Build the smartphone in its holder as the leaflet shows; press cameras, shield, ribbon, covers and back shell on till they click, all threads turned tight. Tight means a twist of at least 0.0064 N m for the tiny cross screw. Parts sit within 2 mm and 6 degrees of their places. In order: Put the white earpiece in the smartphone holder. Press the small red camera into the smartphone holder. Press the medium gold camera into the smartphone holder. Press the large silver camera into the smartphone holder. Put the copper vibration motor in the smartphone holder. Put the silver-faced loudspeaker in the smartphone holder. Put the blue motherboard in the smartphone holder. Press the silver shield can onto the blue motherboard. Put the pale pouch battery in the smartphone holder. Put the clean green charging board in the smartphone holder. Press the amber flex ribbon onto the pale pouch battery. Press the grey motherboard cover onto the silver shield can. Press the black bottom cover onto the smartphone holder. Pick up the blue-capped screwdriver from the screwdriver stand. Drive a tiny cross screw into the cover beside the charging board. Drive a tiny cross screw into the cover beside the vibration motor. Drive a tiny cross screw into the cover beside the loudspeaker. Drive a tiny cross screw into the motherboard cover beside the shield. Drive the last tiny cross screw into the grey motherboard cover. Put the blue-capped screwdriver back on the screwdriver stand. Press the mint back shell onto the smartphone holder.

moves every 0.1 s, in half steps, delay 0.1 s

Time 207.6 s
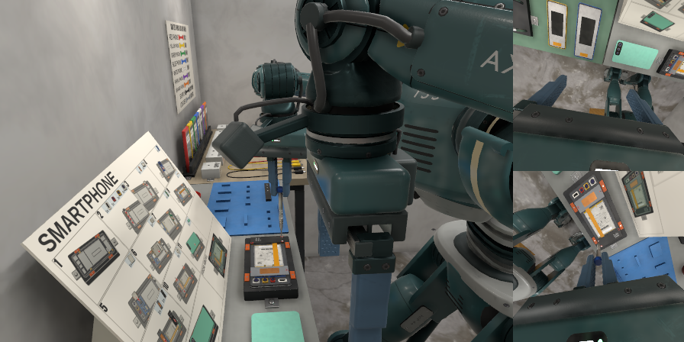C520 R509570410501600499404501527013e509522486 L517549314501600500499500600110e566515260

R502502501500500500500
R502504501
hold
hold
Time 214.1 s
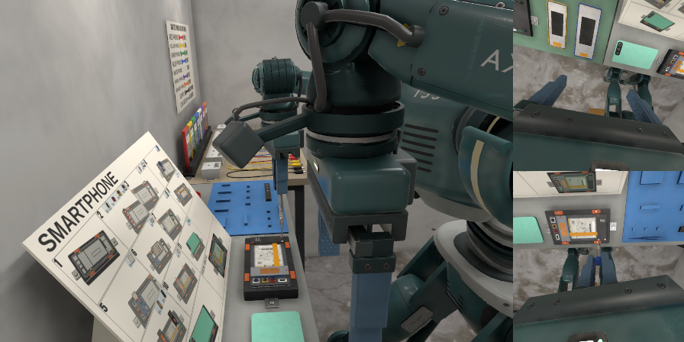C520 R509568411501600500469501595013e509521486 L517549314501600500499500600110e566514260

R498506499500390500500e498510499
R500506500500392500500
R500506500500400500500
R502506501500438500500
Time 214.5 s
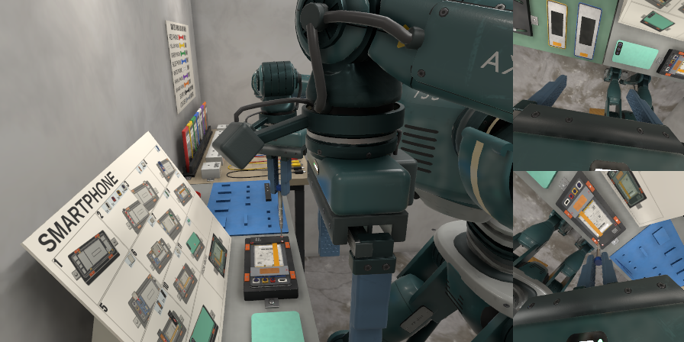C520 R509569411501600500409501541013e509524486 L517549314501600500499500600110e566515260

R503504499
R504502500
R502502501500500500500
R500504500
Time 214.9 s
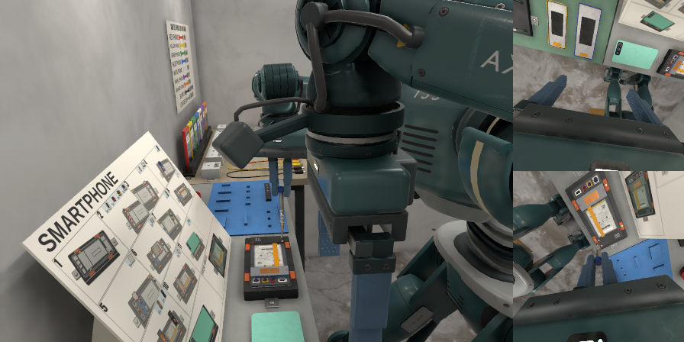C520 R510570411501600500403501524013e509525486 L517549314501600500499500600110e566515260

hold
hold
R502504501
R502508501500506500500
R502508501500548500500
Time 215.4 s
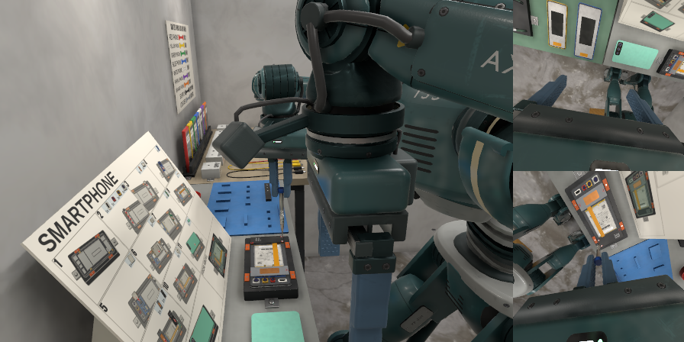C520 R510570411501600500403501524013e509525486 L517549314501600500499500600110e566515260

R501508503500594500500
R501508503500614500500e502490504
R501508503501616498500e502488501
R501508503501618498500e501494505
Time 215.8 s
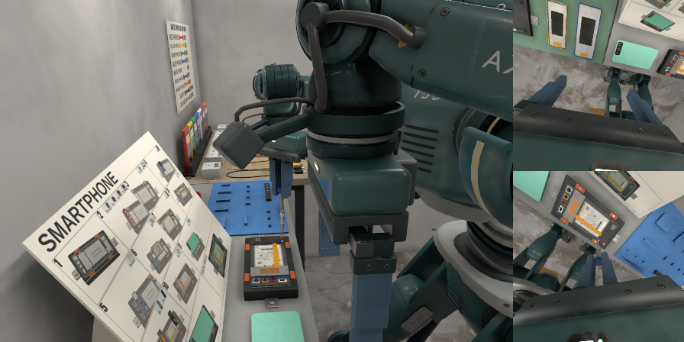C520 R510570411500600499424501565013e509524486 L517549314501600500499500600110e566515260

R502508501498618499500e502496504
R502508501500618500500e502490501
R502508501501618498500e501492503
R502508501499618497500e502494501
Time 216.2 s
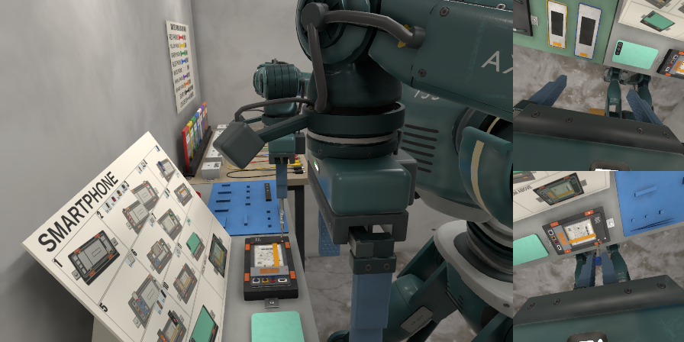C520 R510570411500600499504501600013e510521487 L517549314501600500499500600110e566515260

R502508501499618497500e502494501
R502508501501618498500e501494503
R499508502501618498500e502490501
R499508502500618500500e502490501
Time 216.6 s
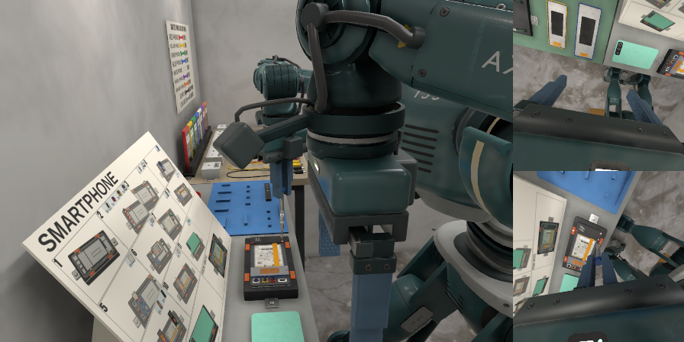C520 R510570411500600499586500551013e510519487 L517549314501600500499500600110e566515260

R501508503500618500500e503488499
R502508501501618498500
R502508501501620498500
R502508501501618498500
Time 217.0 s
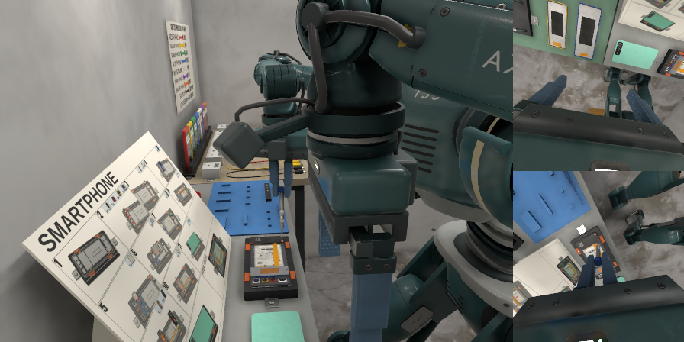C520 R510570411500600499597500475013e511516487 L517549314501600500499500600110e566515260

R502508501501616498500
R502508501501616498500
R502508501501618498500e503484499
R501508503500618500500e504482500
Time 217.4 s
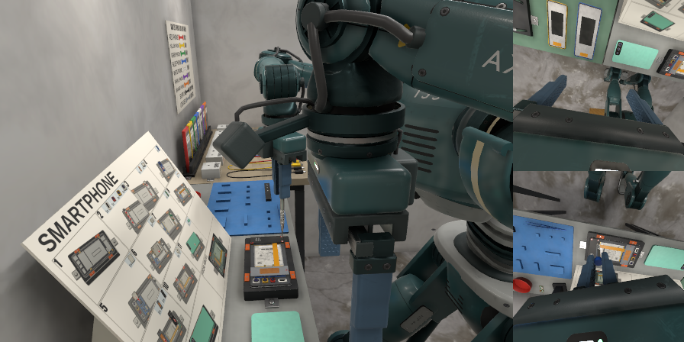C520 R510570411500600499531499405013e511514487 L517549314501600500499500600110e566515260

R501508503500618500500e504484498
R500508500501618498500
R500508500501618498500
R502508501501620498500
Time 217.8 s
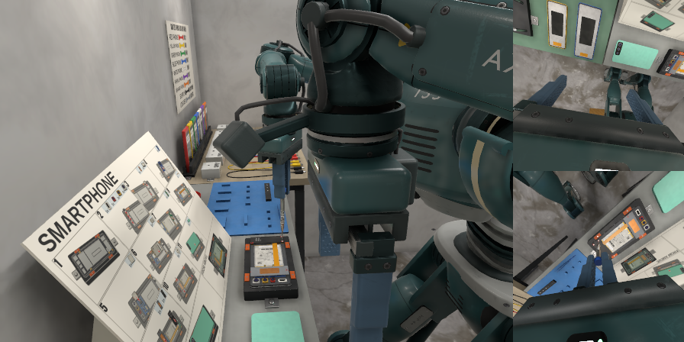C520 R510570411500600499446500416013e512510487 L517549314501600500499500600110e566515260

R501506503500610500500
R501502503500568500500
R500498500501524498500
R500490500
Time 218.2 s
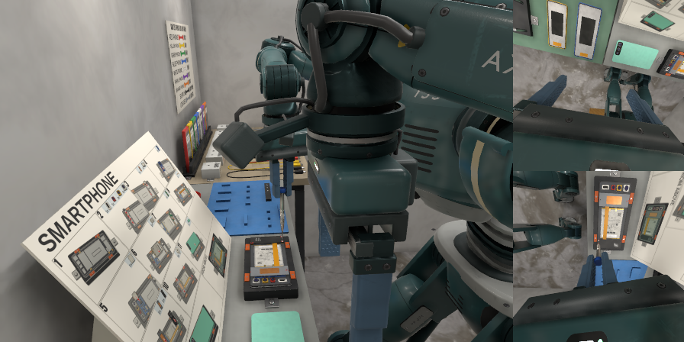C520 R510570411500600499403500474013e513507487 L517549314501600500499500600110e566515260

R500484500
R500488500
hold
hold
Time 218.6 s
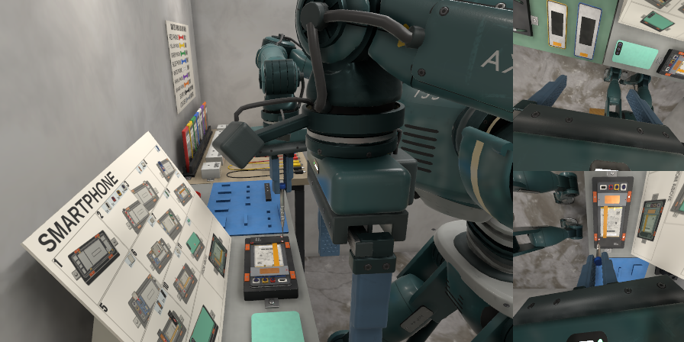C520 R510568411501600500403501476013e513506486 L517549314501600500499500600110e566515260

hold
R500500500500454500500
R500500500500408500500e497510501
R498502499500392500500
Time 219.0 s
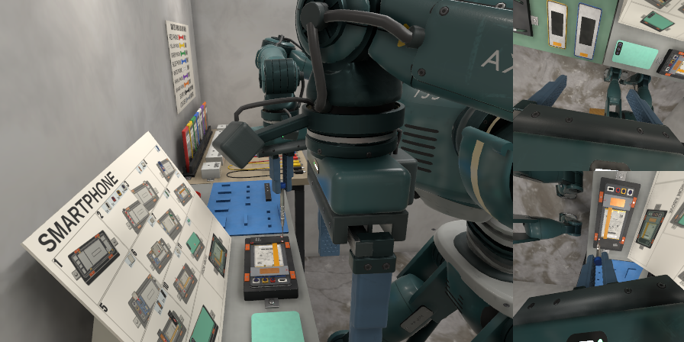C520 R510568411501600500412501453013e513507486 L517549314501600500499500600110e566515260

R498500499500392500500
R500500500500390500500
R500500500500392500500
R499500502500392500500e497514501
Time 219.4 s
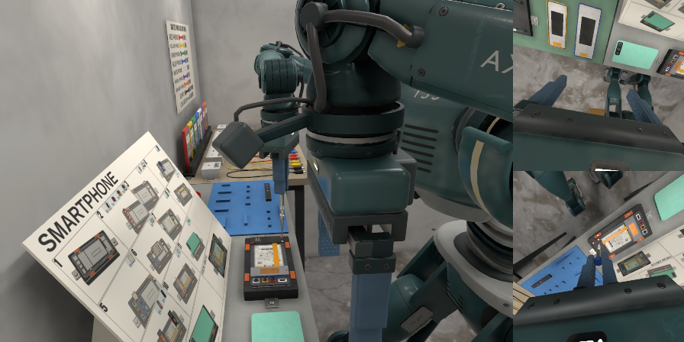C520 R510568411501600500465500406013e512511486 L517549314501600500499500600110e566515260

R498500499500390500500
R498500499500392500500
R500500500500392500500e497512501
R500500500500392500500
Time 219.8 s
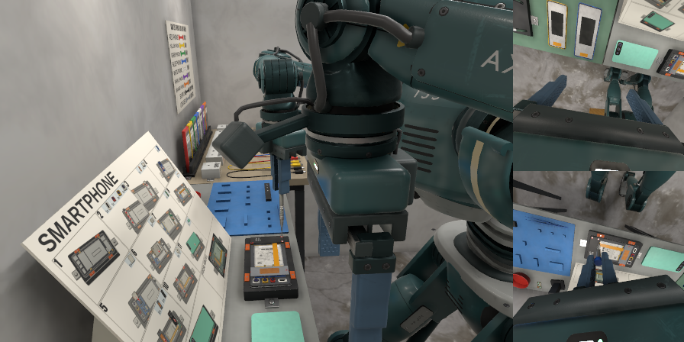C520 R509568411501600500555499416013e511514486 L517549314501600500499500600110e566515260

R500500500500392500500
R500502500500392500500
R498502499500392500500
R500500500500392500500e499506497
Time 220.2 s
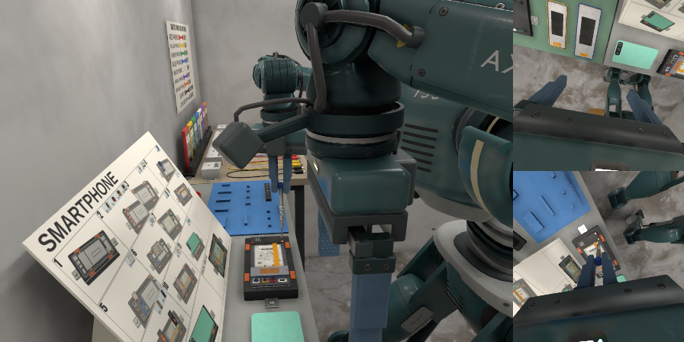C520 R509568411501600500599499484013e510517486 L517549314501600500499500600110e566514260

R500500500500390500500
R500500500500390500500
R500500500501392498500
R500500500501392498500
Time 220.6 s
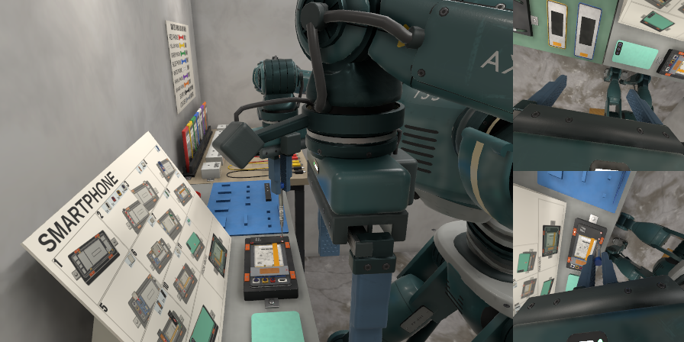C520 R509568411500600499584500554013e510520486 L517549314501600500499500600110e566515260

R498500499500392500500
R497500501500390500500e498508499
R499500502500392500500
R500500500500390500500
